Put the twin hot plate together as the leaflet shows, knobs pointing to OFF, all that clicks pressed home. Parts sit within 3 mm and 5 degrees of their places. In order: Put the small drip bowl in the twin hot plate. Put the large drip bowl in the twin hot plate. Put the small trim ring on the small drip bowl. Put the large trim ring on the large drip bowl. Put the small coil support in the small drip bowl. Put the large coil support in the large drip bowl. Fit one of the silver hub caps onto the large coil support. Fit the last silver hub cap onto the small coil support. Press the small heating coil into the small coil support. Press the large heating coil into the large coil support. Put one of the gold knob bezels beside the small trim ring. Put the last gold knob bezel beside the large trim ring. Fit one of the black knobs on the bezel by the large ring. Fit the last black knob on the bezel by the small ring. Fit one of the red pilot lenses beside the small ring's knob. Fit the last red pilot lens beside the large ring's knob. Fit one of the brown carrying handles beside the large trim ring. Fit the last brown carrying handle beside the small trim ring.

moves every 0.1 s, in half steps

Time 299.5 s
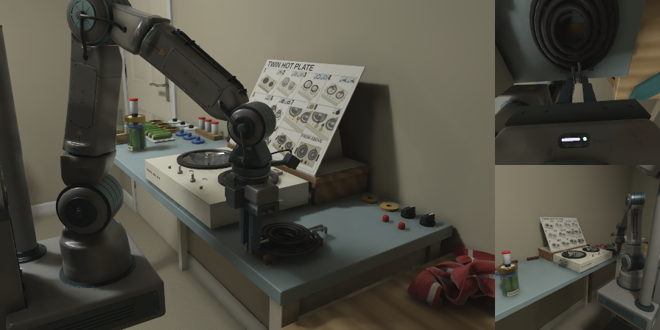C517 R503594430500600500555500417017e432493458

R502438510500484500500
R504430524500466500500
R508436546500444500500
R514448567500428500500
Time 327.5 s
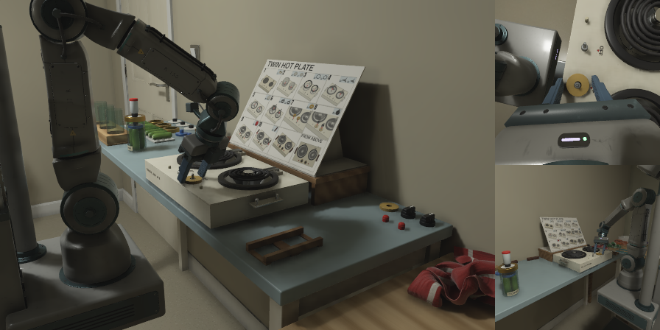C517 R466585499463587534567500574055e414491460

R500488500
R504474497500498500500
R521462494499494497500
R543458490497490496500
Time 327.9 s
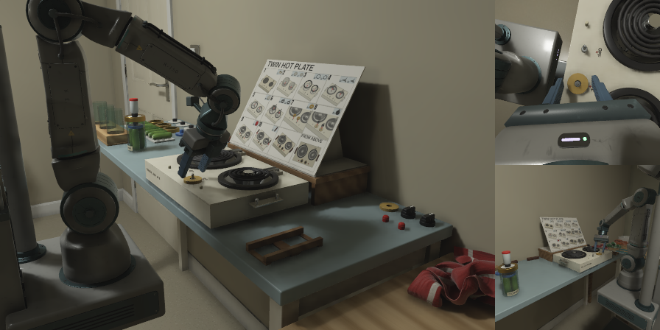C517 R467580499463587533566500575055e413491460

R575466483495482493500
R600478478492474489500
R615490474491468487500
R619496471491464482500
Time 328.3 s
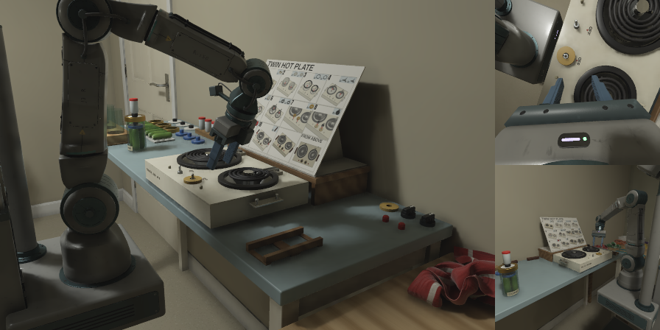C517 R487575494465591521552500586055e427492464

R619500471492462480500
R619502471493458479500
R621504472494456477500
R621504475494456475500
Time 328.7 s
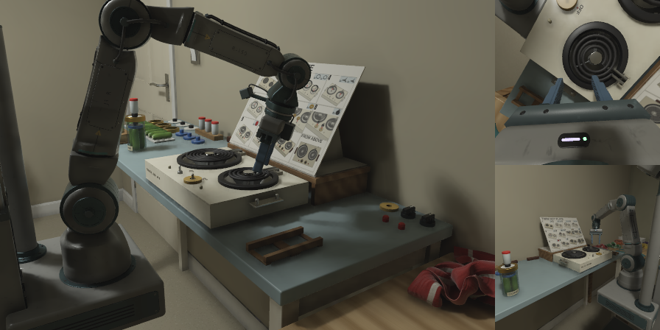C517 R512575487474596507524500597055e444496468

R622504478497456474500
R622502482499454475500
R622502487502454474500
R622502491503456475500
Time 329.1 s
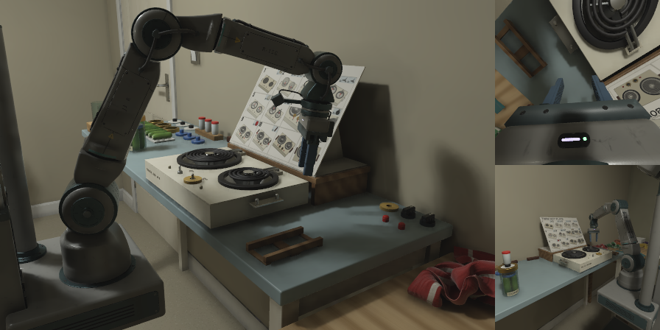C517 R538575483491600500491500600055e458501470

R624502496505458476500
R626504506507458477500
R624512516508460479500
R619524525507464481500
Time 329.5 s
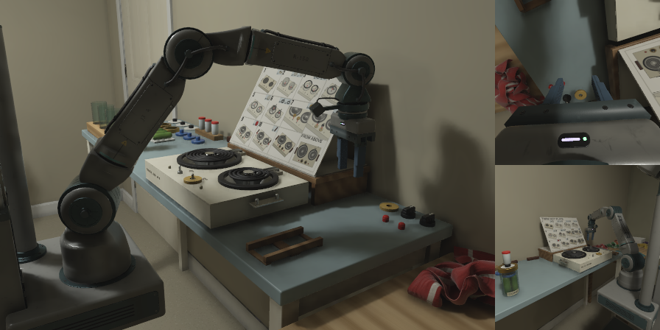C517 R564576484506600503462500592055e474511470

R609544536508470484500
R596560545509476487500
R578568545506486492500
R560566541503494495500
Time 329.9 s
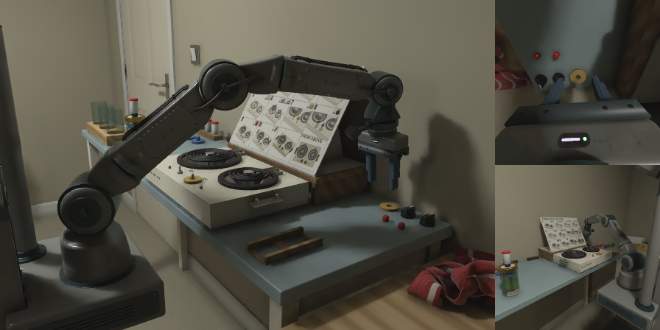C517 R585587491513599509446500584055e490527472

R541554529
R523536516
R510518507
R503506504
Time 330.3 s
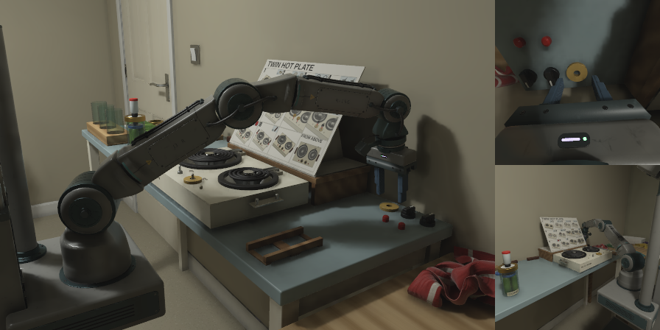C517 R591596495515598509446500584055e496535474

hold
R500500500
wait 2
R499510497
R497522496
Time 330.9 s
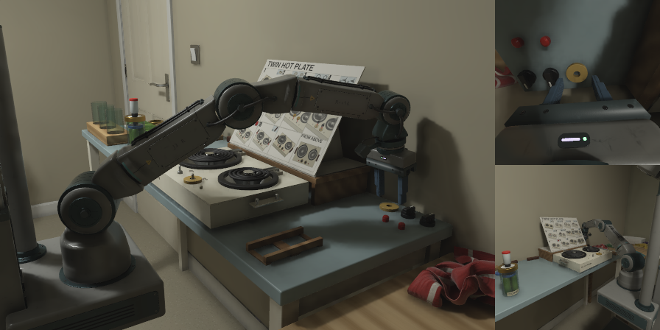C517 R591597495515598509446500584055e496535474

R497524496
R499520497
R501514498
R500510500
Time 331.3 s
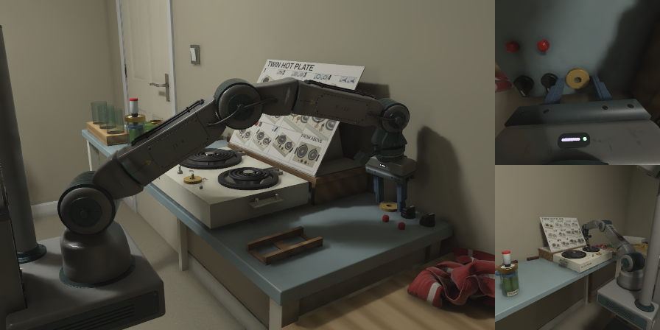C517 R591601495515598509446500584055e496535474

R500506500
hold
hold
hold
R500498500500500500460
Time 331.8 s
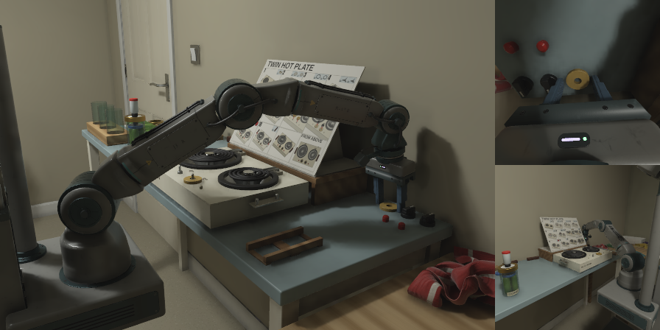C517 R591602495515598509446500584055e496535474

R500500500500500500460
R500500500500500500460
R500500500500500500490
R500500500500500500490
R498500499500500500490
hold
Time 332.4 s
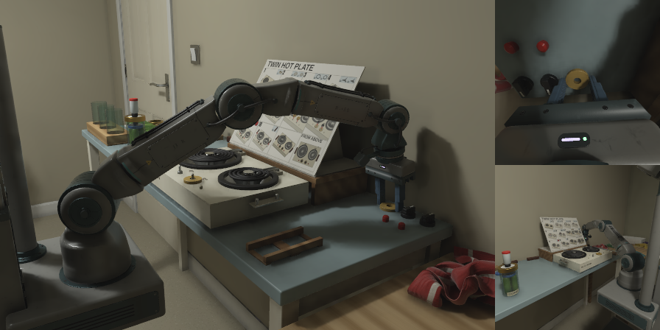C517 R590602495515598509446500584045e496535474

R500500500
hold
hold
hold
R500486500
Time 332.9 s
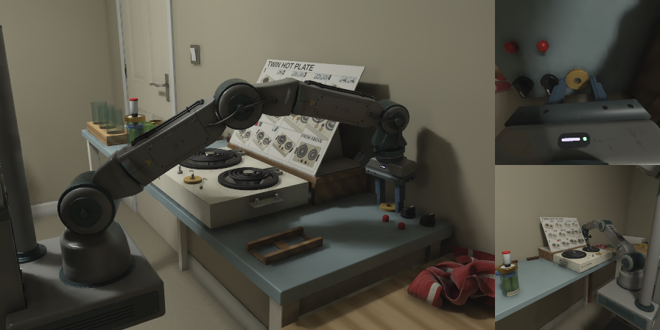C517 R590602495515598509446500584045e496535474

R496470498
R485454490
R469444481
R452428470
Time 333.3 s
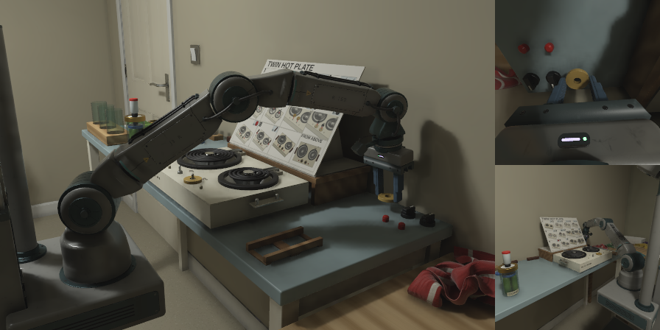C517 R587593493515598509446500584045e492530473

R438420463
R421422461
R406434465
R392456471
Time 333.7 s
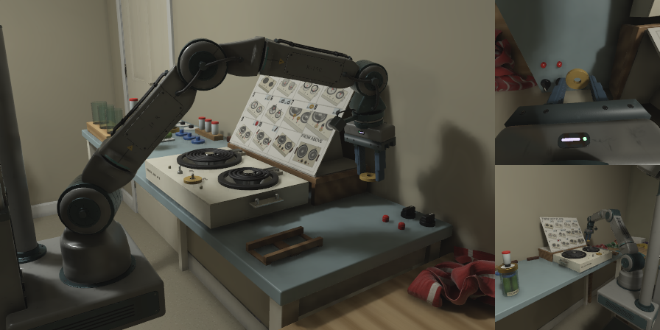C517 R571578485515598510446500584045e475512468

R382476482
R379490496
R378496509
R378500518
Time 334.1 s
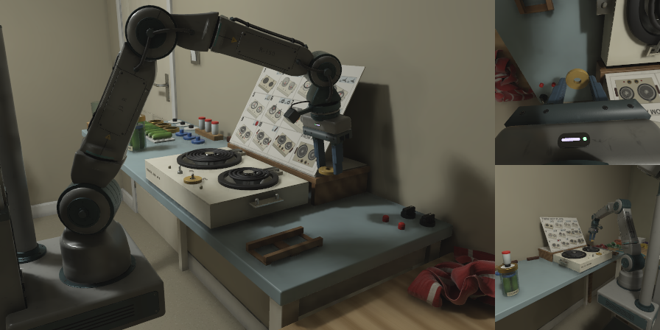C517 R546575484516598510446500584045e452498466

R379500525
R381498533
R383498538
R383500538
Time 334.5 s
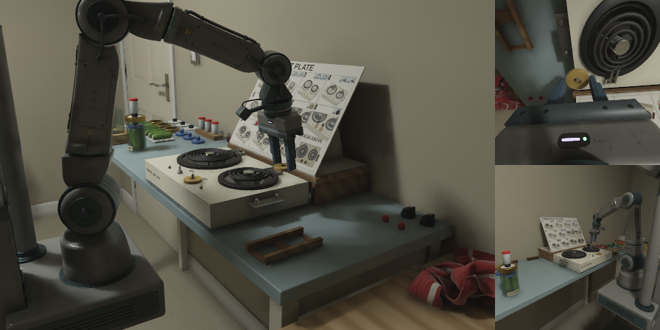C517 R520574491515598510446500584045e430492465

R384500541
R383498543
R386498542
R386500542
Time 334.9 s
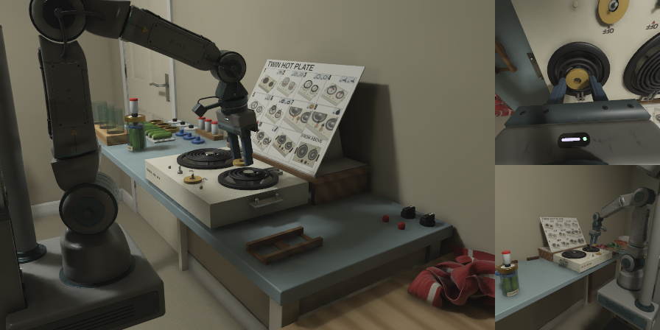C517 R495574500515598510446500584045e409492461

R386500542
R386502542499500502500e418514480
R388504541
R399508537
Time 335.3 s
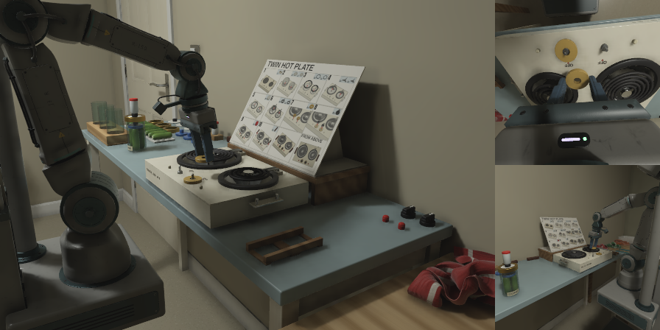C517 R471575509515598509446501584045e392495457

R416512530
R443520521
R469522514
R488514507
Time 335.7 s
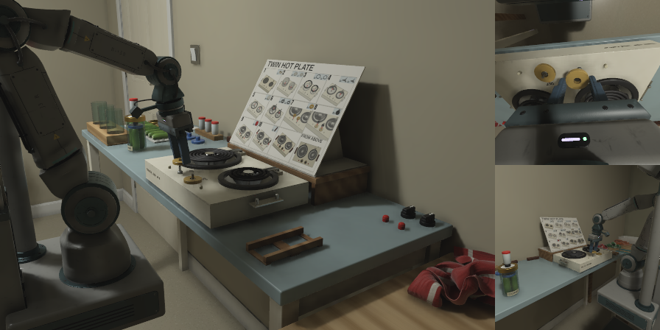C517 R458579514515598509446500584045e385497454

hold
hold
hold
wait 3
R500510500
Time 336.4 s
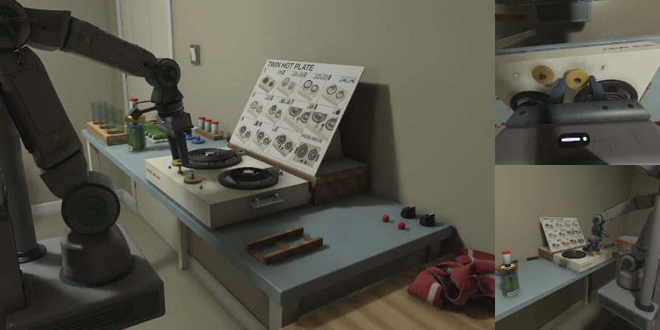C517 R457580515514599509446500584045e386497454

R498518499
R497520501
R499518502
R500516500
